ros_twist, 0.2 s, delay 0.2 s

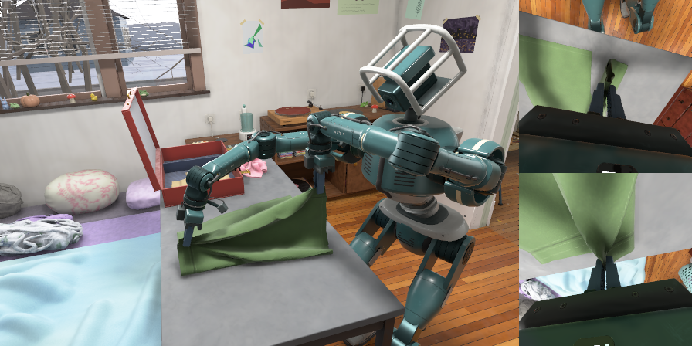R 685 -289 81, 28 -11 -95, 34 94 -1, 5. L 305 -111 200, 0 0 -100, 35 94 1, 8. Base. Camera 981 536 666, -53 -75 -40, -81 59 -5

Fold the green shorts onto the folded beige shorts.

right_twist: {linear: {x: 0.000, y: 0.000, z: 0.000}, angular: {x: 0.00, y: 0.00, z: 0.00}}
right_gripper: {position: 0.000}
left_twist: {linear: {x: 0.000, y: 0.000, z: 0.000}, angular: {x: 0.00, y: 0.00, z: 0.00}}
left_gripper: {position: 0.004}
cmd_vel: {linear: {x: -0.046, y: -0.133}, angular: {z: 0.00}}
